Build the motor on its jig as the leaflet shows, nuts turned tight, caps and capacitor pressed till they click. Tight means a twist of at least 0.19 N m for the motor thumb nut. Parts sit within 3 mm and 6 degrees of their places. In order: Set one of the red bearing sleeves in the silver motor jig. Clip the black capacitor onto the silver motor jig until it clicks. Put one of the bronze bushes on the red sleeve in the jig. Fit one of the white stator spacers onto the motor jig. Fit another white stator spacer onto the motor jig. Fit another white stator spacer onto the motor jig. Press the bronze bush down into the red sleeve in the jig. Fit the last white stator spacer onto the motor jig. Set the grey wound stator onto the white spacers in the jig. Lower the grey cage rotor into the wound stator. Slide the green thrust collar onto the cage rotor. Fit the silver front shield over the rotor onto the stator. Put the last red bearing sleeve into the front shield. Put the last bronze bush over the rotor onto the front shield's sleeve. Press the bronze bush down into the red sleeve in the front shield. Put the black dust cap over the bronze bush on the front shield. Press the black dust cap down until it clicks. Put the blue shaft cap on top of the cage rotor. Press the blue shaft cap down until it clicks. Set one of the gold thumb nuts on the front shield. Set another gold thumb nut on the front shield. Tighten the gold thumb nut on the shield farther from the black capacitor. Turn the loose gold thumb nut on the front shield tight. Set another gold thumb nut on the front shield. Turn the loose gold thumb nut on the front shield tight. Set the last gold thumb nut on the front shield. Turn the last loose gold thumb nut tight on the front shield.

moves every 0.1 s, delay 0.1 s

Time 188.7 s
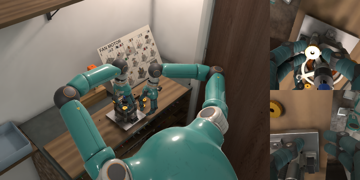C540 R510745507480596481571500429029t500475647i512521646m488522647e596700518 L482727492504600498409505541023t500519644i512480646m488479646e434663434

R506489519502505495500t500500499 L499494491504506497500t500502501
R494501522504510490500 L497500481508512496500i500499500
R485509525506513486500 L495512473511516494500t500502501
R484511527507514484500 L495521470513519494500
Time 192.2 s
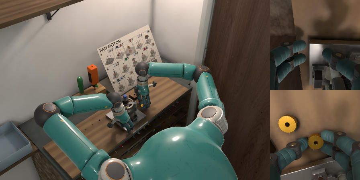C540 R506754524502600497549496413017t500482646i512517647m488516647e579702521 L484751480518596522429498570025t500520645i512479646m488478646e417674424

R499498501t500511496i500492497m500491497 L501512498t500507503
R498485501500502500500t500510496
R496469501500506500500 Lt500508503
R490458499501520500500
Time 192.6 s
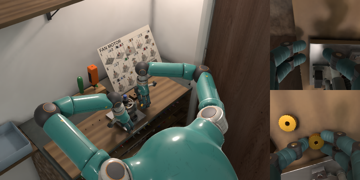C540 R506752524501600497548497412016t500483645i512517646m488516647e578702521 L484751480518596522429497570025t500521645i512479646m488478646e417674424

R483454497501534500500e481478500
R479458495501543500500e477477499 Lt500508503
R477465495500548500500e478473497
R476472495500550500500e478474496 Lt500508503
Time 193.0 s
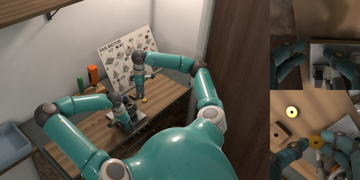C540 R498732522500600498497498400016t500483645i512516646m488516647e569690520 L484751480518596522429498570026t500521645i512479646m488478646e417675424

R476477495500550500500e478479495 Lt500509503
R477482495500549500500e479486496
R478484496500546501500e481487494
R483496497500536500500
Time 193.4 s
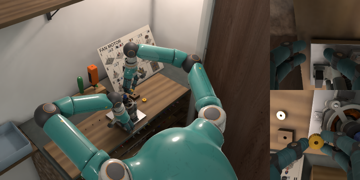C540 R489723520498600498438497422016t500483645i512516646m488516647e562683519 L484751480518596522429498570026t500522645i512479646m488478646e417675424

R488500498500525501500
R494502500500513501500
hold
Lt500509503
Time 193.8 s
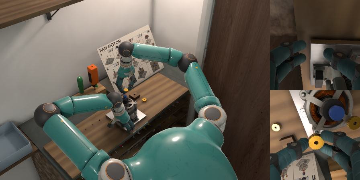C540 R484721518497600499413497452016t500483645i512516646m488516647e558682518 L484751480518596522429498570027t500522645i512479646m488478646e417675424

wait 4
R499502502
hold
hold
hold
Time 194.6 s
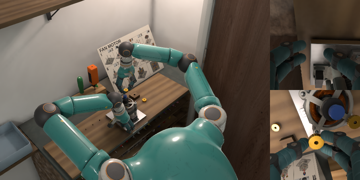C540 R484722519497600499413497451016t500483645i512516646m488516647e558682518 L484751480518596522429498570027t500522645i512479646m488478646e417675424

R499509501499500501500
R498516501499500502500
R498516501 Lt500508503
R498511501
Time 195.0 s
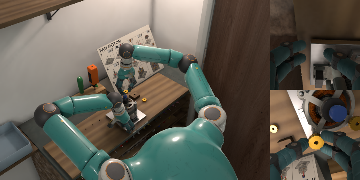C540 R484725519495600498413495451016t500483645i512516646m488516647e559684518 L484751480518596522429498570027t500522645i512479646m488478646e417675424

R499508501
R500507501500503500500
R500504501500518500500
R500503501500534500500
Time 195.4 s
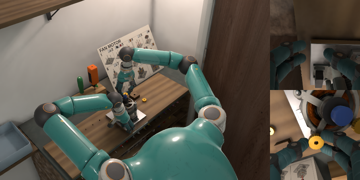C540 R484728518494600499411494456016t500483645i512516646m488516647e559686519 L484751480518596522429498570027t500522645i512479646m488478646e417675424

R500503501500543500500e502494500
R500502501500542500500
R500502501500527500500 Lt500508503
Lt500507503
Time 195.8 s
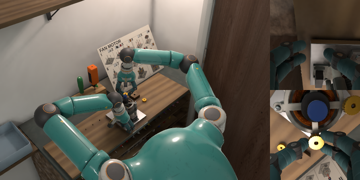C540 R484728518494600502401494511016t500483645i512516646m488515647e560684519 L484751480518596522429498570027t500522645i512479646m488478646e417675424

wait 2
Rt500505498i500496499m500495498
Rt500500501i500499500m500499500
Rt500499500i500502500m500502500
R500503502t500497500i500503500m500503500
Rt500497499i500504500m500504500
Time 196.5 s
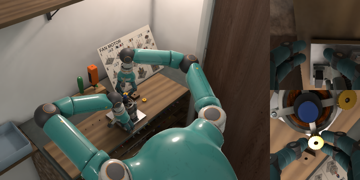C540 R484729518494600502401494514020t500481646i512518646m488517647e560684519 L484751480518596522429498570026t500522645i512479646m488478646e417675424

Rt500496500i500504500m500504500
Rt500498500
Ri500501500m500503500 Lt500507502
Rt500499500
Rm500501500
hold
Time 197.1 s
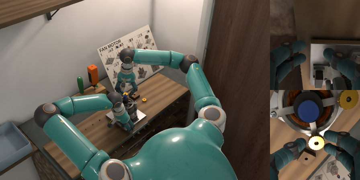C540 R484729518494600502401494514028t500477645i512521646m488522647e560684519 L484751480518596522429498570026t500522645i512479646m488478646e417675424

Lt500507503
hold
R497499506499500498500
R492498514498500495500
R488498505498500495500i500501500
R486499481
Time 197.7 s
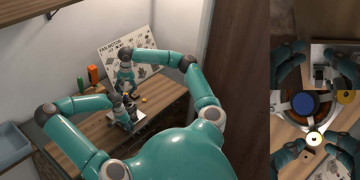C540 R482728521499600500401499514028t500477646i512521646m488522647e554684517 L484751480518596522429498570026t500522645i512479646m488478646e417675424

R496500471
R513500477t500507499
R524501503t500504499
R518501528 Lt500507503
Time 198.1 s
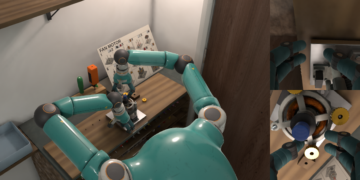C540 R484728513500600500401500514029t500477646i512522646m488523647e558684518 L484751480519596522429498570026t500522645i512479646m488478646e417675424

R501502535m500496499e500499500
R482503524t500499500i500499500m500491498
R476502501500501499500i500494499m500497499
R482502475i500497500
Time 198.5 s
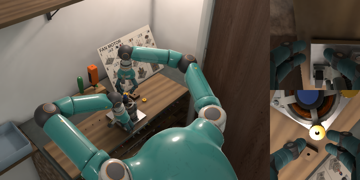C540 R483728523500600500401500514029t500477645i512524647m488523647e556684518 L484751480518596522429498570026t500522645i512479646m488478646e417675424

R498500467i500499500
R515500476t500508499
R524501502t500505499 Lt500507503
R518501528t500502500
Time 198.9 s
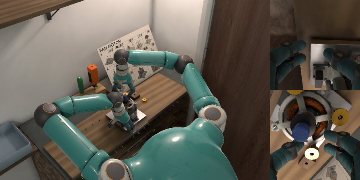C540 R484728513500600500401500515029t500476646i512522647m488522647e558684518 L484751480519596522429498570026t500522645i512479646m488478646e417675424

R501502535
R482502524m500491498e481499496 Lt500506503
R476502502i500495499m500497500e476497494
R482500475e484496496
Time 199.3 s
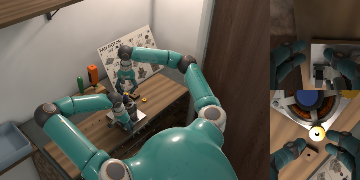C540 R483728522500600499401500515029t500477646i512524647m488522646e556684518 L484751480518596522429498570026t500522645i512479646m488478646e417675424

R498500467i500499500m500501500
R514501476t500508498
R523501503
R518501528
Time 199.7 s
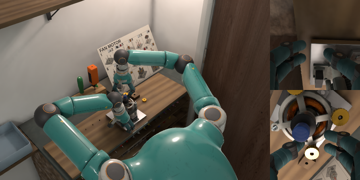C540 R484728513500600500401500515028t500477646i512522647m488522646e558684518 L484751480519596522429497570026t500522646i512479646m488478646e417675424

R501501535
R482502523t500499500m500492499
R476503501m500497500
R481501475
